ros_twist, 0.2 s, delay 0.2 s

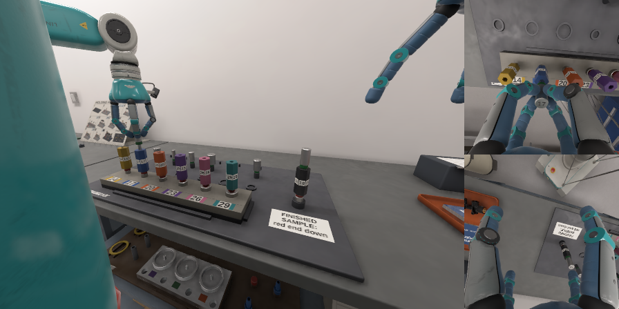R 416 45 1094, 0 0 -100, 0 100 0, 126, tips 0 -73 123, 72 0 123, 0 72 123, -72 0 123. L 206 541 1012, 0 -1 -100, 98 -18 0, 11, tips 0 12 122, 12 0 122, 0 -13 122, -12 0 122. Base. Head 50 18. Camera 136 72 1080, 61 73 -30, 77 -64 0

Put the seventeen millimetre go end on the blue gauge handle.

right_twist: {linear: {x: 0.000, y: 0.000, z: 0.000}, angular: {x: 0.00, y: 0.00, z: 0.00}}
right_gripper: {position: 0.126}
right_thumb: {thumb_x: 0.000, thumb_y: 0.000, thumb_z: 0.000}
right_index: {index_x: 0.000, index_y: 0.000, index_z: 0.000}
right_middle: {middle_x: 0.000, middle_y: 0.000, middle_z: 0.000}
right_ring: {ring_x: 0.000, ring_y: 0.000, ring_z: 0.000}
left_twist: {linear: {x: 0.003, y: 0.001, z: -0.035}, angular: {x: 0.00, y: 0.00, z: 0.00}}
left_gripper: {position: 0.000}
left_thumb: {thumb_x: 0.000, thumb_y: 0.000, thumb_z: 0.000}
left_index: {index_x: 0.000, index_y: 0.000, index_z: 0.000}
left_middle: {middle_x: 0.000, middle_y: 0.000, middle_z: 0.000}
left_ring: {ring_x: 0.000, ring_y: 0.000, ring_z: 0.000}
cmd_vel: {linear: {x: 0.000, y: 0.000}, angular: {z: 0.00}}
head: {pan: 0.00, tilt: 0.00}
